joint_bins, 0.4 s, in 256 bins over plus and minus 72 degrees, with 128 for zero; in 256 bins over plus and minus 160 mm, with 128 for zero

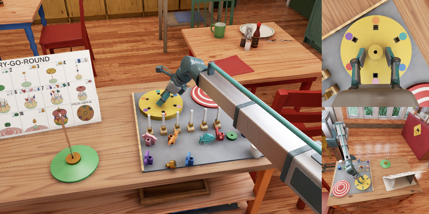R joints 77 87 188 207 26 -66 -54, 358 -891 900, 48 -26 -84, -48 -88 0, 50. Torso joints 643. Base. Camera 526 73 1649, -13 -77 -63, -98 18 -1

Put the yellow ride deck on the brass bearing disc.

128 128 128 128 127 128 128 66 128 128 128 128
